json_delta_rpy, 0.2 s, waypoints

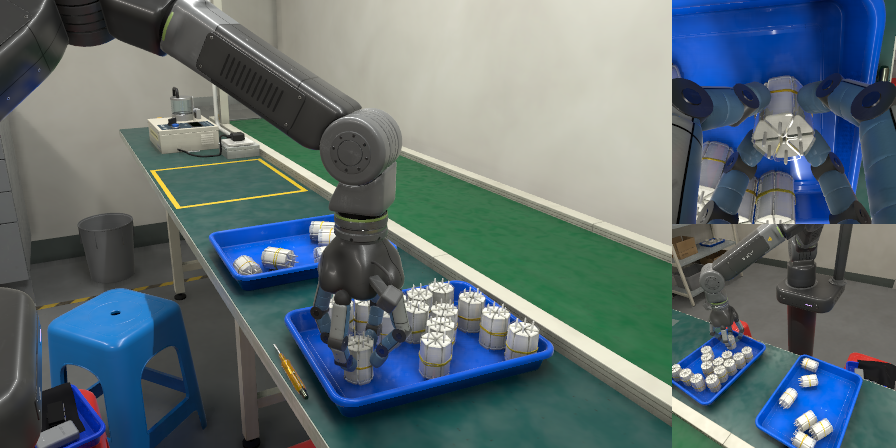R 493 -83 42, 0 0 -100, -58 81 0, 32, tips 0 -23 147, 22 0 146, 0 25 147, -25 0 146. Camera 208 -613 427, 41 85 -35, 90 -43 0

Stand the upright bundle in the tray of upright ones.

{"arm": {"position": {"x": 0.2, "y": 0.2, "z": 0.7}, "grip": 0.26, "thumb": {"thumb_x": 0.0, "thumb_y": -2.8, "thumb_z": -0.1}, "index": {"index_x": 2.9, "index_y": 0.1, "index_z": 0.0}, "middle": {"middle_x": 0.3, "middle_y": 3.6, "middle_z": 0.0}, "ring": {"ring_x": -3.6, "ring_y": -0.1, "ring_z": 0.0}}}
